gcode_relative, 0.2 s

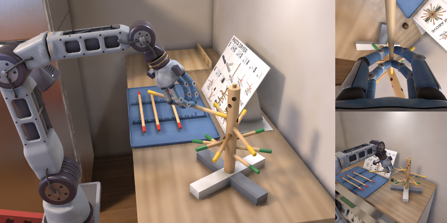R 738 -26 236, 51 -5 -86, 65 67 34, 6, tips 18 -10 147, 18 12 147, -18 5 145, -18 -5 145. Camera 568 -958 722, 10 87 -48, 99 -13 -4

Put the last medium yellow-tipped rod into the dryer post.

G91 G1 X5.0 Y-4.4 Z0.3 A0.0 B0.0 C0.0 S0.0
